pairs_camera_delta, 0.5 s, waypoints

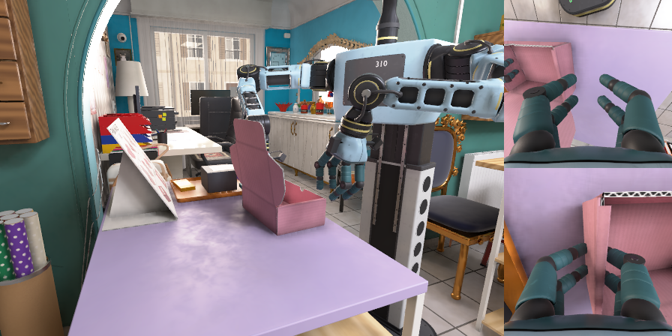R 36 85 928, 8 99 8, 40 4 -92, 3, tips 18 -7 127, 19 13 130, -19 13 130, -19 -6 128. L 184 47 653, -18 89 42, 39 45 -80, 31, tips 19 23 131, 19 -23 131, -19 -23 132, -19 23 131. Base. Camera 1130, -1 -97 -23

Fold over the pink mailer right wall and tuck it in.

R: position x=-2 y=+1 z=+1 rotation rx=-0.5 ry=+0.0 rz=-0.1 grip=-3 thumb thumb_x=+0 thumb_y=+13 thumb_z=-6 index index_x=+0 index_y=-25 index_z=-14 middle middle_x=+0 middle_y=-26 middle_z=-15 ring ring_x=+0 ring_y=+25 ring_z=-16 | L: position x=-2 y=+0 z=+1 rotation rx=-0.1 ry=+0.0 rz=-0.1 thumb thumb_x=+0 thumb_y=+0 thumb_z=+0 index index_x=+0 index_y=+0 index_z=+0 middle middle_x=+0 middle_y=+0 middle_z=+0 ring ring_x=+0 ring_y=+0 ring_z=+0 | base forward=+0 left=+0 turn_left=+0.0
